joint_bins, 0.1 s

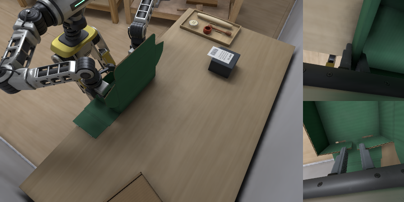R joints 81 60 -74 101 -88 94 -49, 447 -278 977, 2 13 -99, 100 -2 1, 27. L joints 98 11 -103 86 -81 79 -108, 445 -2 934, 0 0 -100, -2 -100 0, 10. Torso joints 403. Base. Camera 886 -568 1696, -30 45 -84, 84 55 0

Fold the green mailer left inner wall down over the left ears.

128 128 128 128 128 128 128 65 127 128 128 128 128 128 128 18 128 128 128 128
